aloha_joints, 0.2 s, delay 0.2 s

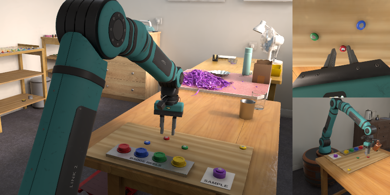R joints 11 22 94 0 64 -11, 823 -148 49, -1 0 -100, 0 100 0, 34. Camera -244 -292 508, 94 21 -29, 22 -97 3
[0.192, 0.377, 1.646, 0.001, 1.120, -0.192, 0.31]

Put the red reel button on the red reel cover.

[0.185, 0.398, 1.638, 0.003, 1.103, -0.187, 0.31]
